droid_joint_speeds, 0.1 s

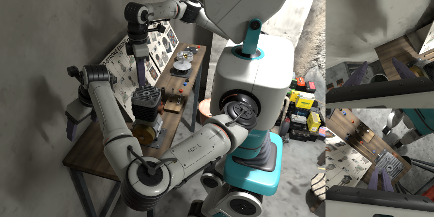R joints 109 1 -82 75 -73 103 -140, 425 50 266, -1 -1 -100, -61 80 0, 12. L joints 106 68 -88 110 -92 83 33, 508 318 230, 42 -7 -91, -18 -98 0, 93. Torso joints 347. Base. Camera 34 773 824, 29 -70 -65, -92 -39 0

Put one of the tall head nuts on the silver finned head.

[-0.03, 0.01, -0.01, 0.03, -0.02, -0.02, 0.01, 1.00, 0.00, 0.00, 0.00, -0.01, 0.00, 0.00, 0.00, 0.28, 0.000, 0.000, 0.000, 0.00]
